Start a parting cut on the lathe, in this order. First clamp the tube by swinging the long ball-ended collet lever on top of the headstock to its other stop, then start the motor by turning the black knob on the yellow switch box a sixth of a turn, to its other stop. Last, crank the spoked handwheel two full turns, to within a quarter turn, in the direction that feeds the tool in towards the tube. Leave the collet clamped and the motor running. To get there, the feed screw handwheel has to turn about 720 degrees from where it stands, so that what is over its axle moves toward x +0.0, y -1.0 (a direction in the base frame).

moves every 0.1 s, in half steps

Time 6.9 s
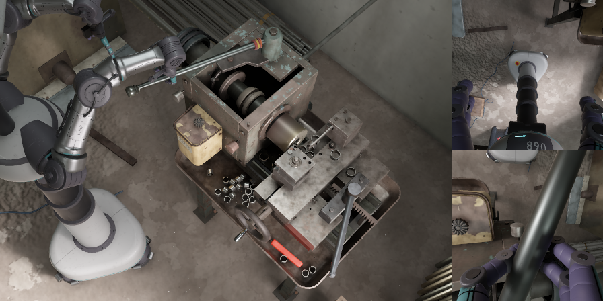C564 R463808459479597516425474561003t500492595i508510596m492502595e423768424 L419790474500600500570500429083t500550596i508451597m492451597e365761476

R490492513
R493492507
R495492505
hold
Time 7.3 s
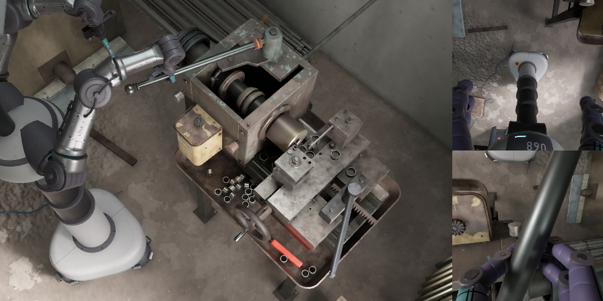C564 R462808460480597516426474562003t500490595i508509595m492500594e423769424 L419790473500600500570500429083t500550596i508451597m492451597e365761475

hold
R496492503500500498500t500514494i500491496m500494497
R498492500t500507497i500496498m500497498
R498492498t500500499i500501500m500501500
R501486496t500499500
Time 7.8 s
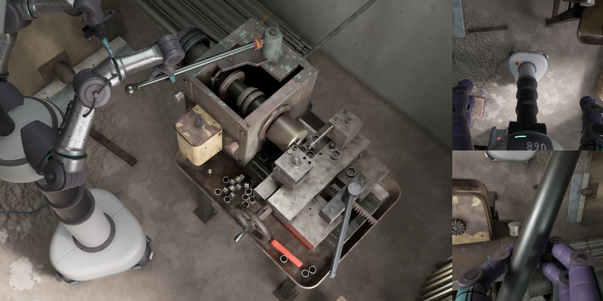C564 R462808460480597516426474562006t500488596i508510596m492501595e423768424 L419790473500600500570500429083t500550596i508451597m492451597e365761476

R503478494i500501500
R507466489t500502499m500500499
R512458483500498498500t500503499i500499499m500498498
R522464469499494496500t500501498i500501498m500500497
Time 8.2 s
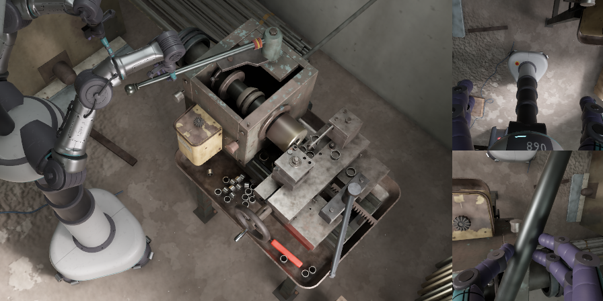C564 R463802459481597516426475562014t500485596i508513596m492507596e425768422 L419790473500600500570500429083t500550596i508451597m492451597e365761476

R532480456495490493500t500494499i500507500m500510499
R541506451491486489500t500490500i500512501m500517501
R547532452490484487500t500488500i500513501m500518502
R549558462490484485500t500490500i500511500m500514501
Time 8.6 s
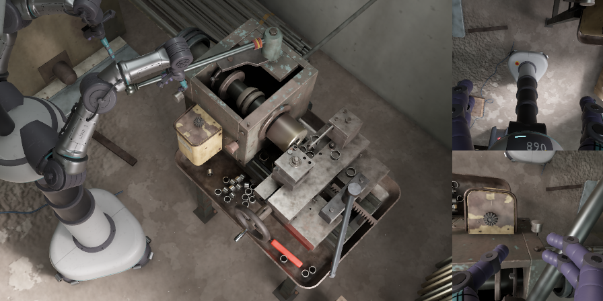C564 R472802449487599510419484556033t500477596i508523597m492519596e428767420 L419790473500600500570500429083t500550596i508451597m492451597e365761476

R552578474492486487500t500494500i500506500
R548590490493486489500i500502500
R540596501493488489500m500502500
R530596506495490489500
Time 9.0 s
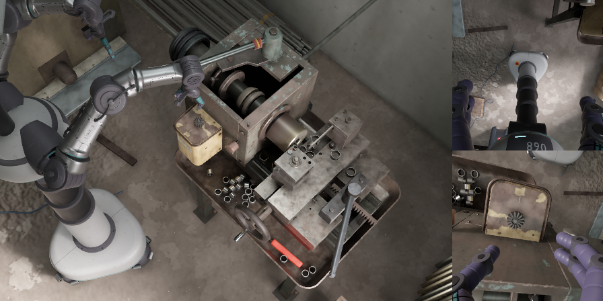C564 R482821446495600503412494548046t500471596i508529597m492527596e433774423 L419790473500600500570500429083t500550596i508451597m492451597e365761476

R521594507495492491500e520540515
R513586506
R507574505499496496500
R503552504
